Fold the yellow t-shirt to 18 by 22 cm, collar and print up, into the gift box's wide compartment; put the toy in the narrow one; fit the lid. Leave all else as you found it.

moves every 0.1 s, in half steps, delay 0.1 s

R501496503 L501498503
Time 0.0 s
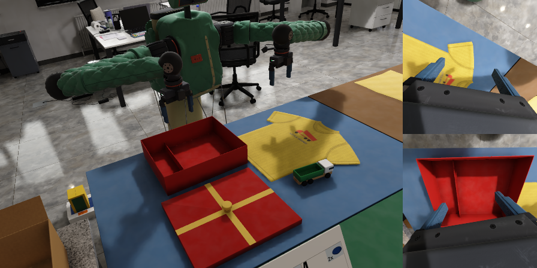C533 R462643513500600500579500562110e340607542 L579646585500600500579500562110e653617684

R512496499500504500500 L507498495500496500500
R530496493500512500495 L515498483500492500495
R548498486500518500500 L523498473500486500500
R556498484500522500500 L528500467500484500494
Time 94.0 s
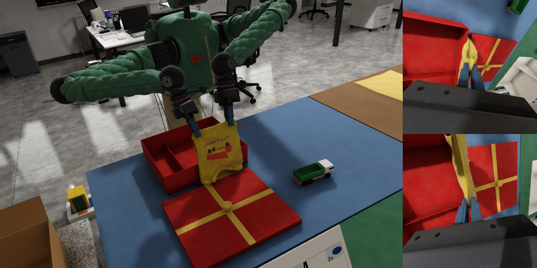C533 R481644475530591473540462417007e348608536 L510643489502591459541462417007e584567611

R487522529496500498500 L489522530
R488520528496500498500 L490520528496500498500
R489520526496500498500 L489520526496500498500
R490518524496500498500 L490518524496500498500
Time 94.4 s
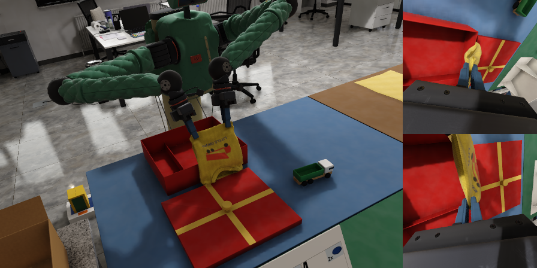C533 R478649481532590470539459418007e342611540 L508649495504590457540459418007e585565612

R491516522 L491518522
R493514519496500498500 L490516520498502499500e487502491
R494512517 L481516519e444448496
R495508513 L485510517498502499500e396394505
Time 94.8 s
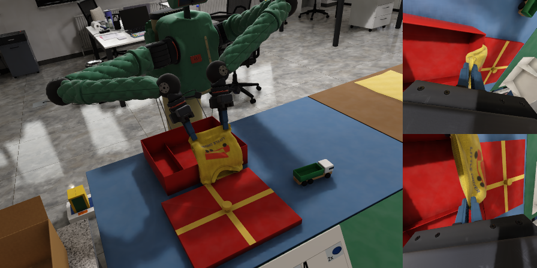C533 R477653484533589469539457418007e340612542 L506653498504590456539458418007e585564612

R494504512 L500502513496498498500e382388511
R495506513498498499500 L508498511e419434505
R498506512 L506502510e464484495
Le490512488
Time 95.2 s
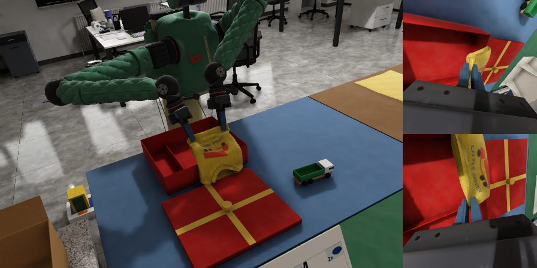C533 R475655486533589468539456419007e338613544 L504655500505589454539456419007e566542616

hold
hold
hold
hold
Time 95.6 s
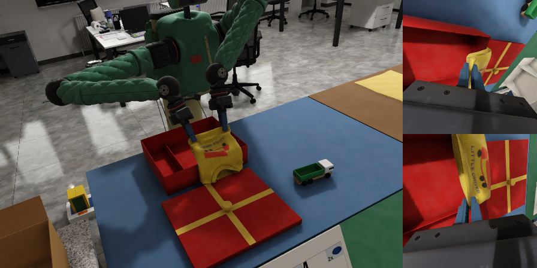C533 R476656486533589468539456419007e338613544 L505656500505589455539457419007e565541616

hold
L498496504
R499496502
hold
hold
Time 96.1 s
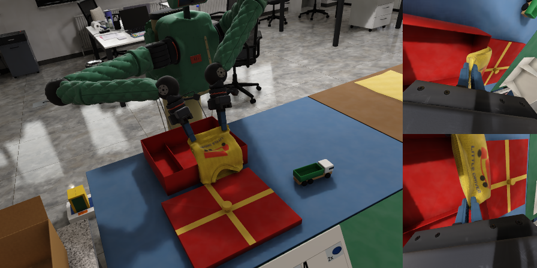C533 R475655486533589468539456419007e338613544 L505655500505589455539457419007e564541616

hold
R499502506 L499500506500504500500
R498506508 L498506508501506498500
R497510510 L497510510504506497500
R496510512 L496510512504506497500
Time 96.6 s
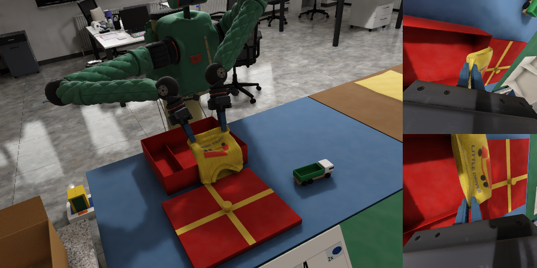C533 R475657487533589468539456419007e337614545 L504657501504589455537457418007e565542616

R495512513 L495512513503508499500
R495512513 L495514513503508499500
R494512515 L494516515504508497500
R494514515 L494514515504506497500
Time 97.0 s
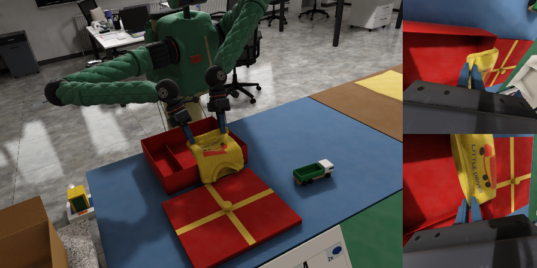C533 R474660489533589468539456419007e336614546 L503660503503590457532459415007e566544615

R494516517 L494516517503506499500
R493518519 L494516517503508499500
R493518519 L494518520503508499500
R492520520 L491520522504508497500
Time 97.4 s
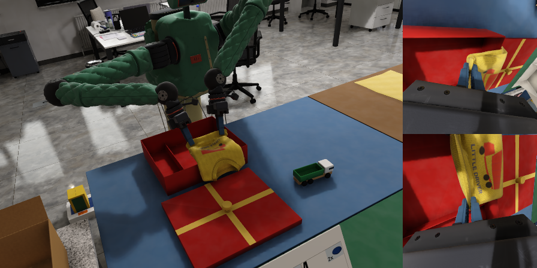C533 R473664492533589468539456419007e334615547 L502663505502591459528460412007e567545614

R491518522 L491520522505508498500
R491518522 L491518522504508500500
R493518523 L493518523503506499500
R492518525 L492518525503508499500
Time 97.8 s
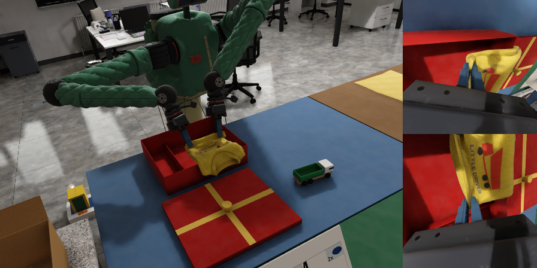C533 R471668495533589468539456419007e332616550 L500668509501593462522463410007e568547613

R489516526 L489516526504508497500
R489516526502500501500 L489516526504508497500
R489516526 L487514525503508499500e493516487
R488516528504500502500 L488516528504508500500
